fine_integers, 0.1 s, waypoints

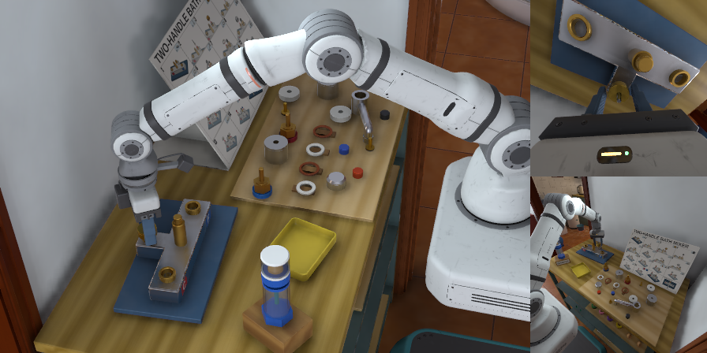R 689 251 74, 1 0 -100, -56 83 0, 45. Camera 106 1329 1230, 23 -72 -65, -96 -28 -3
68884,25146,7411,-9265,29967,-16,4544

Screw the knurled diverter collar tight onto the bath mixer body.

68875,25143,7398,-15985,26992,2,4544
